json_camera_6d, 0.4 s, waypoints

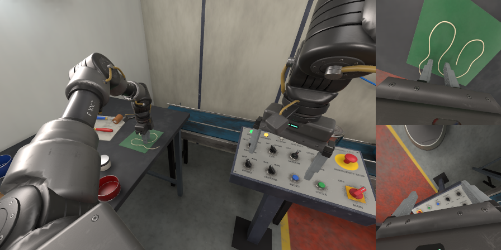R 208 79 371, 0 83 56, -76 -37 54, 110. L -221 78 873, 0 83 56, 16 -55 82, 28. Base. Camera 581, 0 -83 -56
{"right": {"position": [0.208, 0.079, 0.371], "rotation": [-0.653, 0.427, -0.625, -0.757, -0.368, 0.540], "gripper": 0.110}, "left": {"position": [-0.221, 0.078, 0.873], "rotation": [-0.987, -0.094, 0.131, 0.161, -0.552, 0.818], "gripper": 0.028}, "base": [0.000, 0.000, 0.000]}

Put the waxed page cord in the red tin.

{"right": {"position": [0.208, 0.079, 0.371], "rotation": [-0.653, 0.427, -0.625, -0.757, -0.368, 0.540], "gripper": 0.110}, "left": {"position": [-0.221, 0.087, 0.881], "rotation": [-0.985, -0.093, 0.143, 0.170, -0.559, 0.812], "gripper": 0.028}, "base": [0.000, 0.000, 0.000]}
